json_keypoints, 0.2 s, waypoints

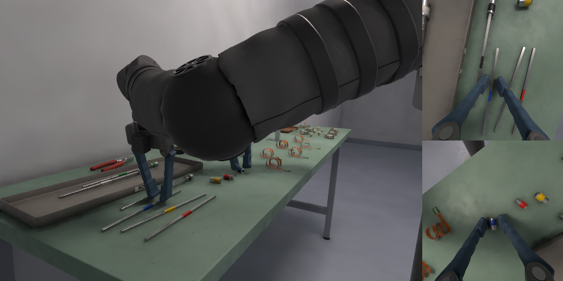R 514 -189 827, -24 12 -96, 47 88 0, 28. L 581 136 824, 0 -21 -98, -100 1 0, 17. Camera 189 665 1067, 44 -88 -18, -89 -46 4
{"right": {"points": [542.7, -203.2, 943.2, 503.3, -210.0, 827.6, 525.7, -167.6, 827.4]}, "left": {"points": [581.4, 161.9, 941.0, 562.5, 136.7, 823.8, 599.5, 136.2, 823.8]}}

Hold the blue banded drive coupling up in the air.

{"right": {"points": [541.8, -202.7, 932.7, 502.8, -209.5, 816.9, 525.1, -167.1, 816.8]}, "left": {"points": [581.0, 161.1, 929.5, 562.7, 135.8, 812.2, 599.7, 135.5, 812.2]}}
